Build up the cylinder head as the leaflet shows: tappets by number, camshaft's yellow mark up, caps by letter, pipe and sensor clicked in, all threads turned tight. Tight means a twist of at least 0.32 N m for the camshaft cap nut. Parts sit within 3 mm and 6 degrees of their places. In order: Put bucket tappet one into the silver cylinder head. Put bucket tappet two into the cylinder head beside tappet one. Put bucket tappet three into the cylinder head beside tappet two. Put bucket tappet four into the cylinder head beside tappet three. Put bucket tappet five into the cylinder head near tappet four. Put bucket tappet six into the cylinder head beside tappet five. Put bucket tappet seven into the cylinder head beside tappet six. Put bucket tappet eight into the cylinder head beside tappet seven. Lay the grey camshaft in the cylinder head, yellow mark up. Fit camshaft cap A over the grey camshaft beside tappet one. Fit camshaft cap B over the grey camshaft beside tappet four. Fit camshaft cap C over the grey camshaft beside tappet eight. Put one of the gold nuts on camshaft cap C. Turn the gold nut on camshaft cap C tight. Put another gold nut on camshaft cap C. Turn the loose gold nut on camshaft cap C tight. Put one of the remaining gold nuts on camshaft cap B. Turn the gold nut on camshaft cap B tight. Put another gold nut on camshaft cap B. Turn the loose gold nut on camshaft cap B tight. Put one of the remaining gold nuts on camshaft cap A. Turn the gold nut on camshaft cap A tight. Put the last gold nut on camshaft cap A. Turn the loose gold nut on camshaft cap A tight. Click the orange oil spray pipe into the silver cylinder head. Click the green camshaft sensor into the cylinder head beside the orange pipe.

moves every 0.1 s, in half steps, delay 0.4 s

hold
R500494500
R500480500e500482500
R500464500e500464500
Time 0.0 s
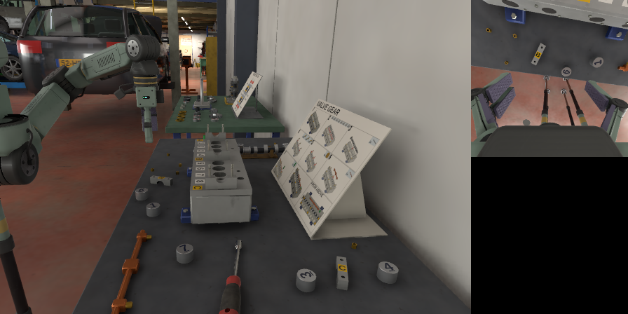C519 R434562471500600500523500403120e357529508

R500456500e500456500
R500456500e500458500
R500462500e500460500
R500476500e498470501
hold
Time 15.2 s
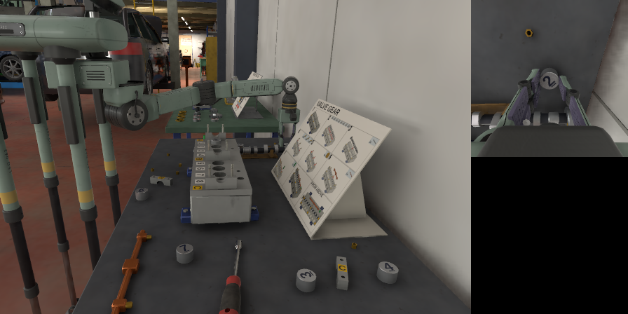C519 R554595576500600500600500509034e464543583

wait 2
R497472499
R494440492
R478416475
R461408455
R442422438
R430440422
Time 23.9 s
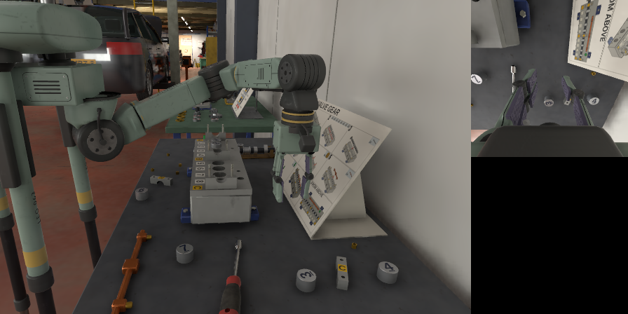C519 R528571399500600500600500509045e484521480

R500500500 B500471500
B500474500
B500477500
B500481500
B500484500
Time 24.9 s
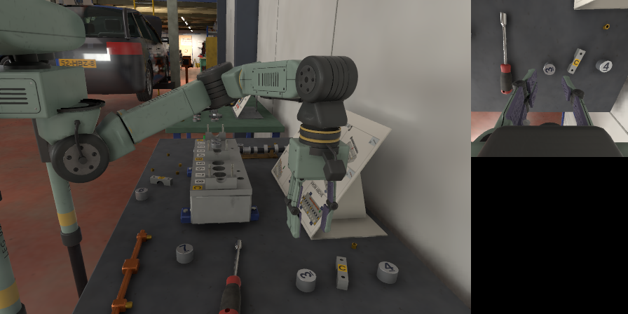C519 R530571369500600500600500509045e487521448

hold
hold
R499518498500500500505
R501536497500500500506
R501552497
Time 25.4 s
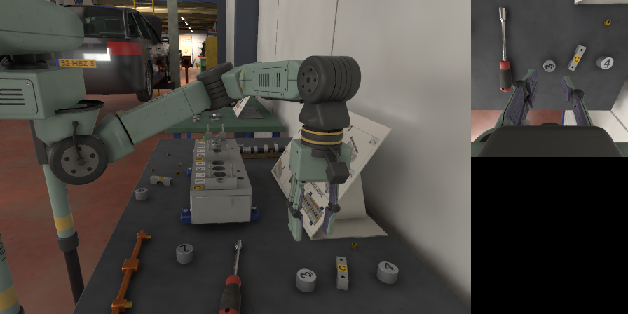C519 R530571367500600500600500509045e487521445

R499562498
R500554500
R500540500
R500520500
R500506500
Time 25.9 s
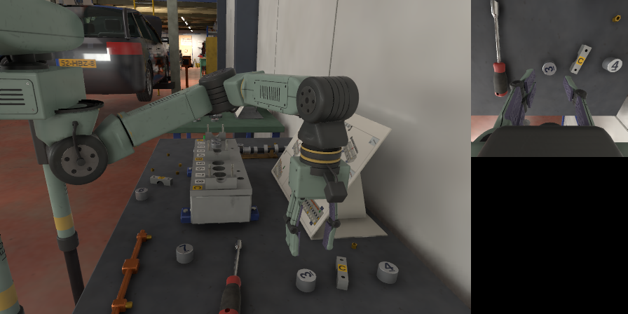C519 R530580366500600500600500509051e488524446

hold
hold
R500516500
R500532500
R500538500
R500532500
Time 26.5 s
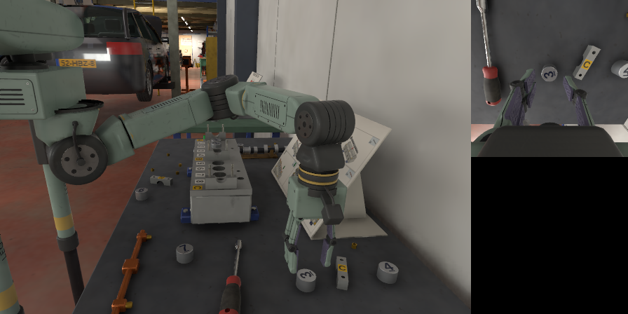C519 R530587366500600500600500509051e489528447

R500518500
R500506500
hold
R500500500500500500476
hold
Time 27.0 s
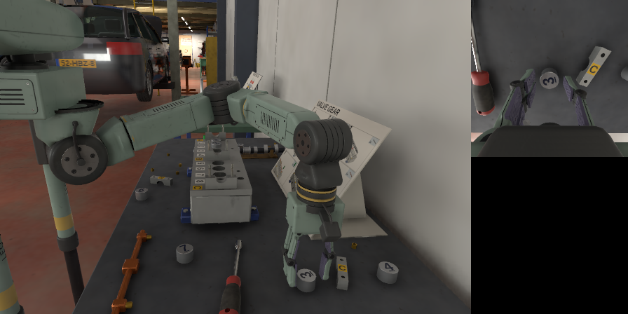C519 R530595367500600500600500509051e490531447

hold
hold
hold
hold
hold
R500500500500500500493
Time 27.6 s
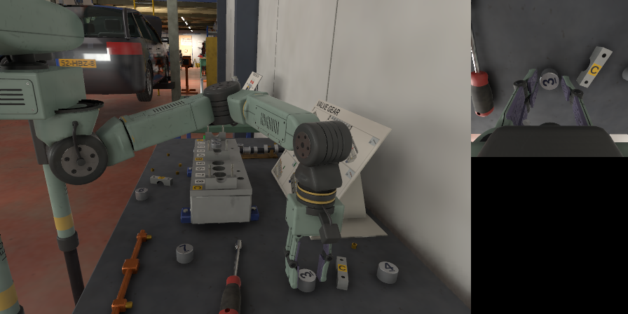C519 R530595366500600500600500509040e490532447

R500500500500500500504
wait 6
R499472503
R498440505
R492414520
R486400534
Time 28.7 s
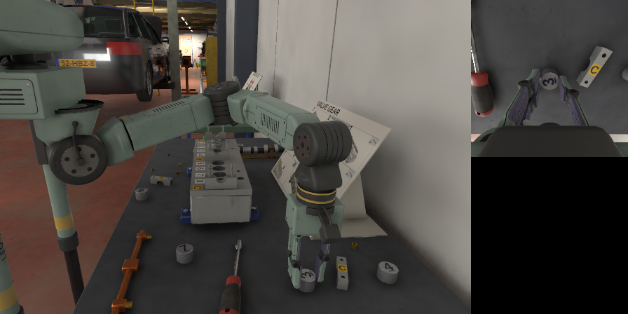C519 R530595366500600500600500509033e490532447

R478400557
R468414578
R462438595
R459456603
R456468611
